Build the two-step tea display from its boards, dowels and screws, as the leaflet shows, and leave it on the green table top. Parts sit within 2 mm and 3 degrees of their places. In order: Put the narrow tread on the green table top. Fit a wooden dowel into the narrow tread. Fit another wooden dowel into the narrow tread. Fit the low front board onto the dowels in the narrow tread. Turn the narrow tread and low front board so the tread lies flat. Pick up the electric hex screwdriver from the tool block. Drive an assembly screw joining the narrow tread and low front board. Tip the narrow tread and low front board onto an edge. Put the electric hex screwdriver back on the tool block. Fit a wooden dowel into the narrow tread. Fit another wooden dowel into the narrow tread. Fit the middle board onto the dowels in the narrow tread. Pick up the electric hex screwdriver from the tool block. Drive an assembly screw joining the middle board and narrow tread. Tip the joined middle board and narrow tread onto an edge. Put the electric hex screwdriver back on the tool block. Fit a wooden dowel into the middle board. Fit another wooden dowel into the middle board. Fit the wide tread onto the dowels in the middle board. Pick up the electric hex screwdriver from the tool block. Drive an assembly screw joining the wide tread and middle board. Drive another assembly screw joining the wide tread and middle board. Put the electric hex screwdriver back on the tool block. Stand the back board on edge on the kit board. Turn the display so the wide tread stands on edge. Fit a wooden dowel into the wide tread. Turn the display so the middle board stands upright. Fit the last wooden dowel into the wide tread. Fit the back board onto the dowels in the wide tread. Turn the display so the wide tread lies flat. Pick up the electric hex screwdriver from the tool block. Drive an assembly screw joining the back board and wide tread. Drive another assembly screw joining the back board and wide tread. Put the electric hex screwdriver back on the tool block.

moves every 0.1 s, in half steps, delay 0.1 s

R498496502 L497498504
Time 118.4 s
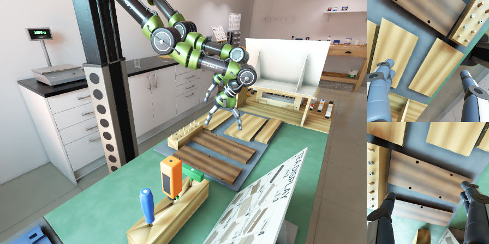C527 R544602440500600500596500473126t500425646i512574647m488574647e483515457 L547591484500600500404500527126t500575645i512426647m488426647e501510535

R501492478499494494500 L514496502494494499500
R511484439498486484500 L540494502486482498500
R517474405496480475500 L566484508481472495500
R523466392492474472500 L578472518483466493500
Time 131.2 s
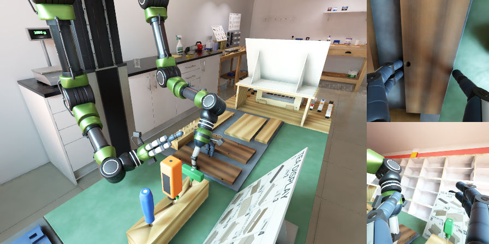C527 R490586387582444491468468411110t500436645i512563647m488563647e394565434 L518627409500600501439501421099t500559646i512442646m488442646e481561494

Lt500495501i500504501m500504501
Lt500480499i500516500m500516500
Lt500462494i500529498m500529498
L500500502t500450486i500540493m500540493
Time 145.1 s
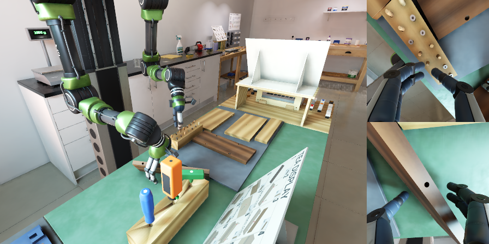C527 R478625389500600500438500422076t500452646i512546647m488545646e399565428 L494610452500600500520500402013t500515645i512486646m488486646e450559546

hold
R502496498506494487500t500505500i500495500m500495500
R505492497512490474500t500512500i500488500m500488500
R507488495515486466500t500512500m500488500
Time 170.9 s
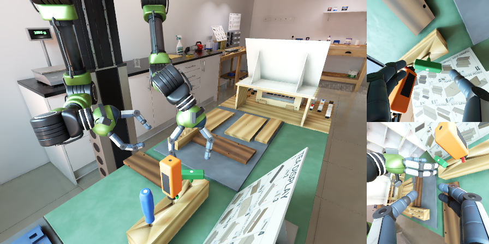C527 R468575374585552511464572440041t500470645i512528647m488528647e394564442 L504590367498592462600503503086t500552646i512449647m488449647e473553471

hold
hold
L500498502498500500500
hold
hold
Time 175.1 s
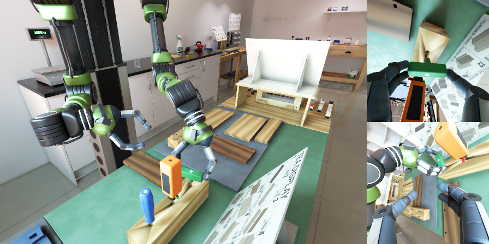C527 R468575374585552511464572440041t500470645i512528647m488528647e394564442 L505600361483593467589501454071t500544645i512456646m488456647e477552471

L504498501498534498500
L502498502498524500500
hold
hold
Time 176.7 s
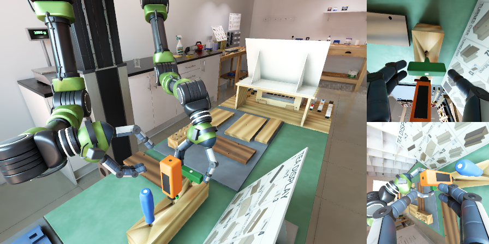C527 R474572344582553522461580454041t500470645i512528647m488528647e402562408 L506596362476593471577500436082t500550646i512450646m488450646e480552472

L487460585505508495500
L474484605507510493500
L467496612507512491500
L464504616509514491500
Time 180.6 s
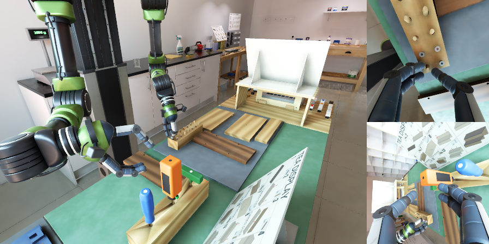C527 R474571344582553522461579454041t500470645i512528647m488528647e402562408 L485615440500600500545500410013t500516646i512485647m488486647e461562541

Lt500495500i500505500m500504500
Lt500497499i500502499m500502499
Lt500494498i500505499m500505499
Lt500495498i500504499m500505499
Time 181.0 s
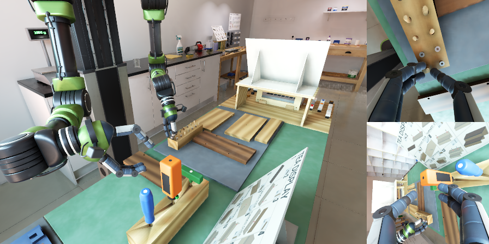C527 R474571344582553522461579454041t500470645i512528647m488528647e402562408 L484615440500600500545500410007t500512645i512488646m488488646e461562541

Li500504499m500504499
Lt500497499
Li500503499
Lm500501500
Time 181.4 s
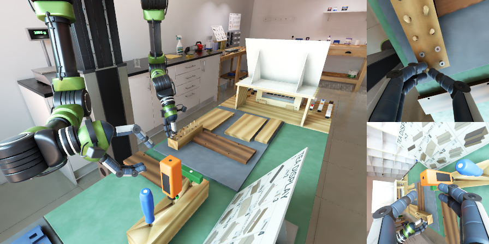C527 R474571344582553522461579454041t500470645i512528647m488528647e402562408 L484615440500600500545500410001t500509644i512490646m488492645e461562541

hold
hold
hold
hold
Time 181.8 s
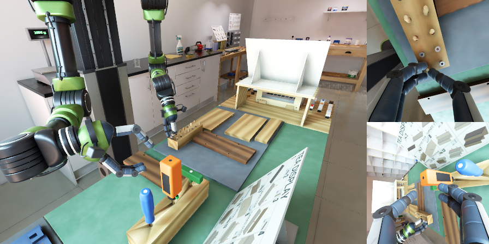C527 R474571344582553522461579454041t500470645i512528647m488528647e402562408 L484615440500600500545500410000t500509644i512490646m488493645e461562541

hold
hold
hold
hold
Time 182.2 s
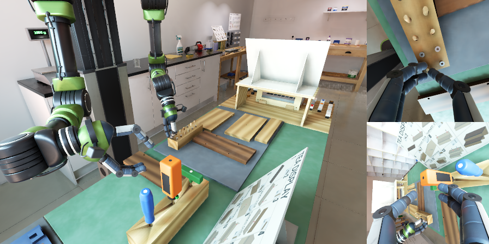C527 R474571344582553522461579454041t500470645i512528647m488528647e402562408 L484615440500600500545500410000t500509644i512490646m488493645e461562541

hold
hold
hold
hold
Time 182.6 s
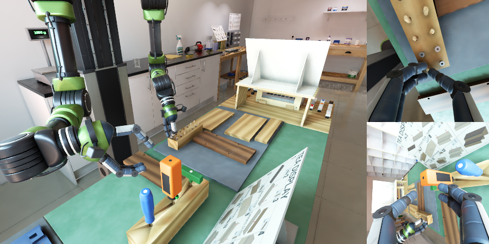C527 R474571344582553522461579454041t500470645i512528647m488528647e402562408 L484615440500600500545500410000t500509644i512490646m488493645e461562541

hold
Li500504499
hold
hold
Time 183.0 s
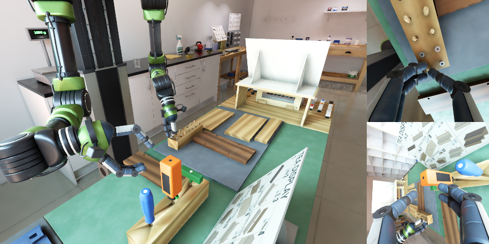C527 R474571344582553522461579454041t500470645i512528647m488528647e402562408 L484615440500600500545500410000t500509644i512491646m488493645e461562541

L500488502
L500478502
L498470502
L499468494
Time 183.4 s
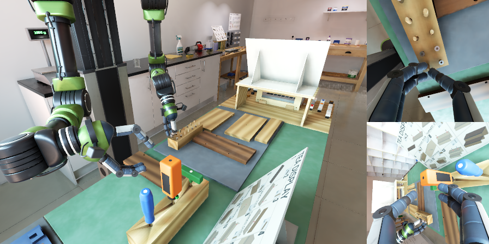C527 R474571344582553522461579454041t500470645i512528647m488528647e402562408 L485613440500600500545500410000t500509644i512491646m488493645e461562541

L506468462502498502500
L513468427504498503500
L517480399506496503500
L520494386
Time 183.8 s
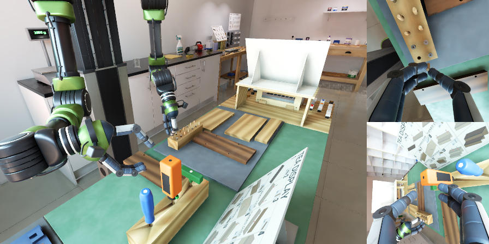C527 R474571344582553522461579454041t500470645i512528647m488528647e402562408 L486608432499600501545501411000t500509644i512491646m488493645e462563534

L520506382506496503500
L520514382
L520522386504496503500
L519530388504496503500
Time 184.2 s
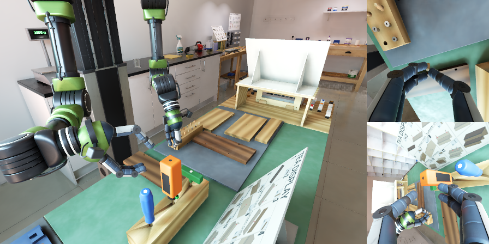C527 R474572344582553522460579454041t500470645i512528647m488528647e402562408 L490609410497600505547506412000t500509644i512491646m488493645e467565510

L519542392504496503500
L517548401
L510536437500498500500
L504518472
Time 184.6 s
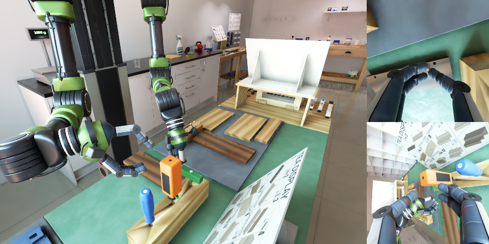C527 R474572344582553522460579454041t500470645i512528647m488528647e402562408 L493617391496600508549509413000t500509644i512491646m488493645e471561489

L500504498498500500500
hold
hold
hold
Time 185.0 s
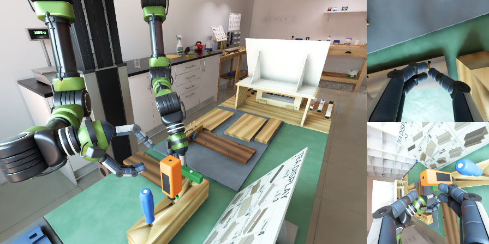C527 R474571344582553522461579454041t500470645i512528647m488528647e402562408 L493618389496600508549509413000t500509644i512491646m488493645e471559485

Lt500498500
Li500504498
Lm500501500
Lt500497499
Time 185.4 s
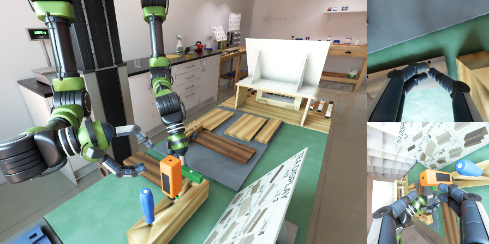C527 R474572344582553522461580454041t500470645i512528647m488528647e402562408 L493618389496600508549509413000t500509645i512491646m488493645e471559485

hold
L500500502t500498499i500503499
L498506500499500494500m500499500
L498514500498500490500t500499500
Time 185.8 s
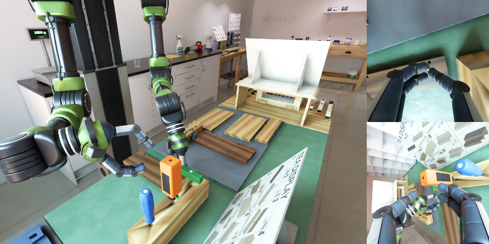C527 R474571344582553522461579454041t500470645i512528647m488528647e402562408 L493619389496600507549508413000t500509644i512491646m488494645e471559485

L498518502i500503499
L498518502499500496500
L498510502
Li500502499
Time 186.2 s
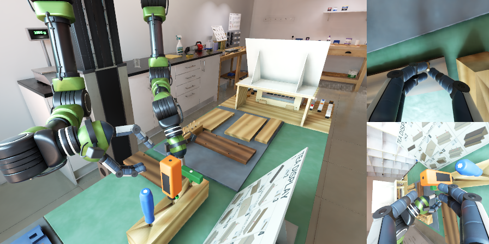C527 R474571344582553522461580454041t500470645i512528647m488528647e402562408 L493622389501600507549506413001t500509645i512491646m488493645e470560486

Lt500499500m500499501
Li500500501
Lt500502500i500498501m500498501
Lt500505500i500495501m500496500
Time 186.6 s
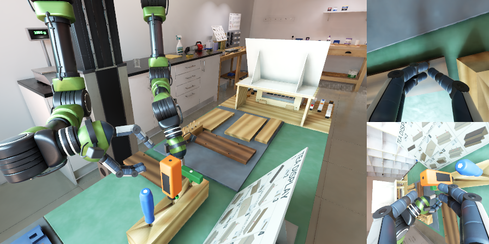C527 R474571344582553522461580454041t500470645i512528647m488528647e402562408 L493622389501600507549505413000t500509645i512492646m488492646e470559486

Lt500507501i500494501m500494501
Lm500495500
Li500497500
L499498504t500501500
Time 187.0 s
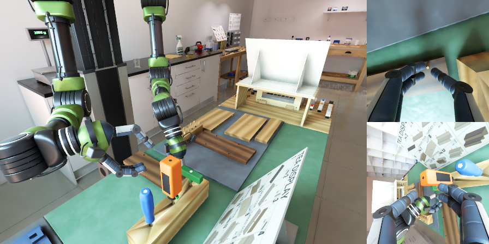C527 R474571344582553522461580454041t500470645i512528647m488528647e402562408 L493622389501600507549505413012t500515646i512486647m488486646e470559486

L499486508494500497500
L498474516486500496500
L496472526475500492500
L495480534467500489500
L494490527475500492500
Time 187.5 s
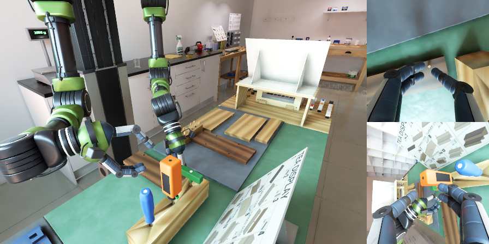C527 R474572344582553522461580454041t500470645i512528647m488528647e402562408 L493619390503600499549498413012t500515646i512486646m488486646e469562492

L498494516486500496500
L499498504
hold
hold
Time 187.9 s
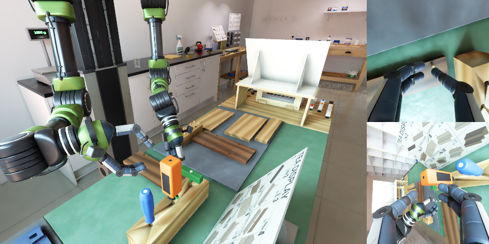C527 R474571344582553522461579454041t500470645i512528647m488528647e402562408 L492617393507599488549486414012t500515646i512486647m488486646e468564501

hold
hold
hold
hold
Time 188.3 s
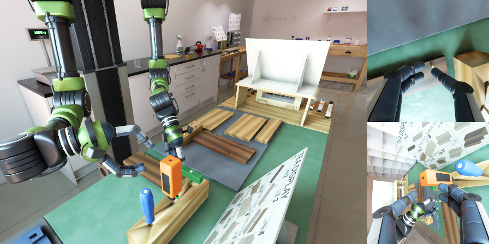C527 R474571344582553522461580454041t500470645i512528647m488528647e402562408 L492618393507599488549486414012t500515646i512486647m488486646e468564501

L500504502
L502510502
L501516504
L499518504
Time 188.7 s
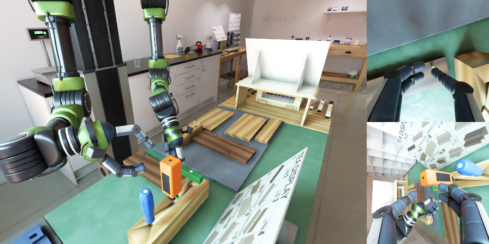C527 R474571344582553522461580454041t500470645i512528647m488528647e402562408 L492619393507599488549486414012t500515646i512486647m488486646e468564501

L499518504
L499518504
L499520504
L497524506
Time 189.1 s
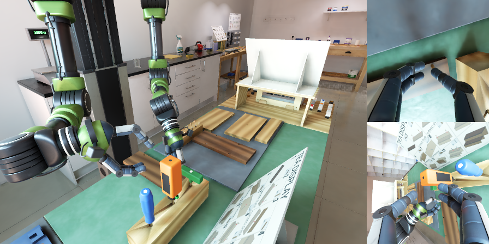C527 R474571344582553522461579454041t500470645i512528647m488528647e402562408 L492621393507599487549486414012t500515645i512486647m488486646e468564501

L497526506t500502501
L497524508t500503502
hold
Lt500504503
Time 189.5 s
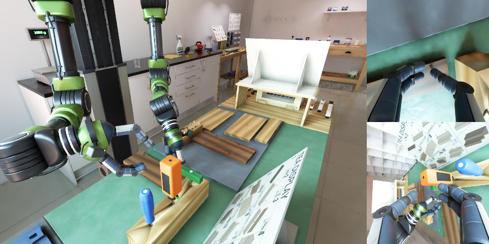C527 R474571344582553522461579454041t500470645i512528647m488528647e402562408 L492621393508599486549484414010t500513644i512486647m488486646e468563501

Lt500505503
Lt500505504
hold
L497518508t500508503i500497500m500497500
L497508508
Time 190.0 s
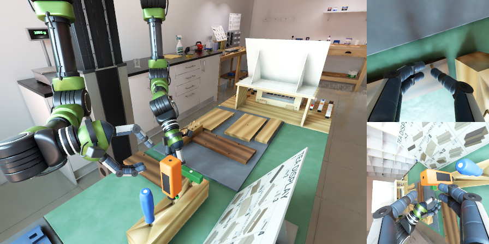C527 R474571344582553522461579454041t500470645i512528647m488528647e402562408 L492622393508599486549484414011t500514645i512486646m488486646e468564501

L499494506t500506503i500501500m500500501
L501464508i500502500m500502500
L504436517m500502500
L508424552504498503500t500498499
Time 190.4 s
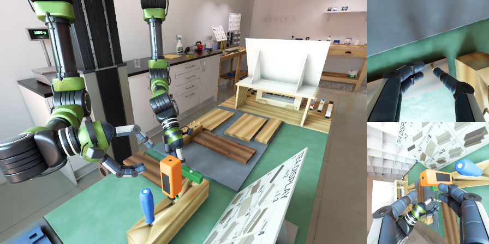C527 R474572344582553522461580454041t500470645i512528647m488528647e402562408 L492618394507599488549486414018t500520648i512485647m488485647e468564501

L515432589506496503500t500496498
L516450618508494503500t500496498
L515466628508494503500
L510480631510492503500
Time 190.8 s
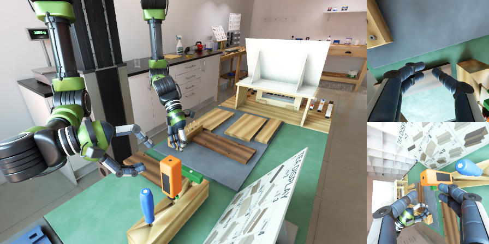C527 R474571344582553522461580454041t500470645i512528647m488528647e402562408 L495607409506599491552489415014t500517646i512486646m488485647e466565511

L506488632509492505500
L500496634509494505500
L496504633507494505500
L490520630507494505500
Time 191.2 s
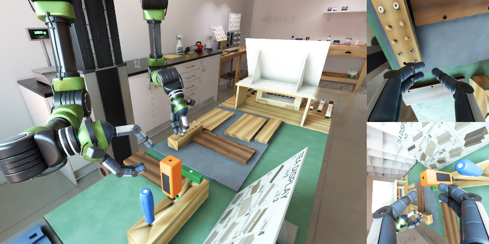C527 R474571344582553522461580454041t500470645i512528647m488528647e402562408 L496605433503600496555495417013t500516646i512486646m488485647e462564530

L488532620507494505500
L490528581
L494514538
hold
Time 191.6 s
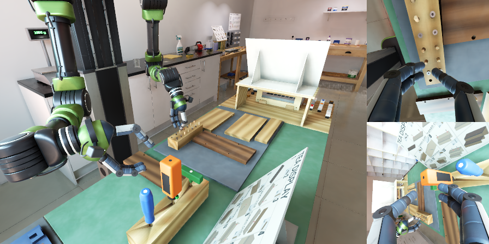C527 R474571344582553522461579454041t500470645i512528647m488528647e402562408 L494609452500600499558499418013t500516646i512486646m488485647e455560547

hold
hold
hold
L497500504
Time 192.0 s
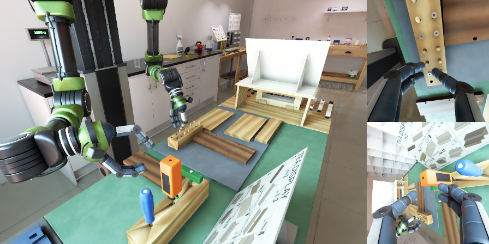C527 R475572344582553522461579454041t500470645i512528647m488528647e402562408 L494610452500600500558500419013t500516646i512486646m488485647e454559548

hold
hold
hold
L500510502
L500520502
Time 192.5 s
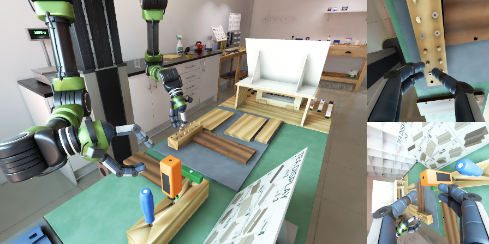C527 R474571344582553522461579454041t500470645i512528647m488528647e402562408 L494610452500600500558500418013t500516646i512486646m488485647e454559548

L499528504
L497528504
L497520504
hold
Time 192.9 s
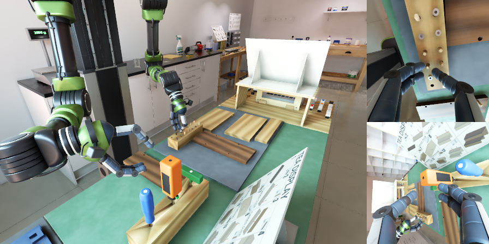C527 R474571344582553522461579454041t500470645i512528647m488528647e402562408 L494614452500600500558500419013t500516646i512486646m488485647e454559548

L500502502500500500500
Lt500495500i500504500m500504500
Lt500497499i500502499m500502499
Lt500494498i500504499m500504499
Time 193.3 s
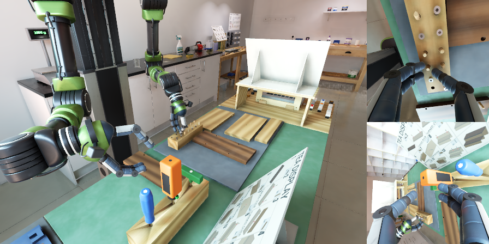C527 R474571344582553522461579454041t500470645i512528647m488528647e402562408 L494615452500600500558500419012t500515646i512486647m488486647e454559548

Lt500495498i500504499m500504499
hold
Lt500501501i500501501m500501501
Lm500499500
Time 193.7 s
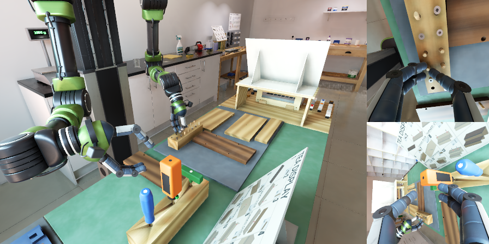C527 R474571344582553522461579454041t500470645i512528647m488528647e402562408 L494615452500600500558500419002t500510644i512490646m488491646e454559548

Lt500498499i500502499m500501499
Lt500496499i500503499m500503499
hold
Li500503499
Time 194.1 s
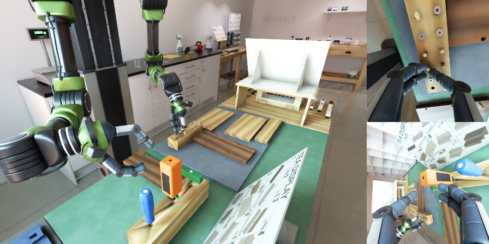C527 R474571344582553522461579454041t500470645i512528647m488528647e402562408 L494615452500600500558500419001t500510644i512491646m488491645e454559548

Li500504498
Lm500501500
hold
Lt500497499i500504499
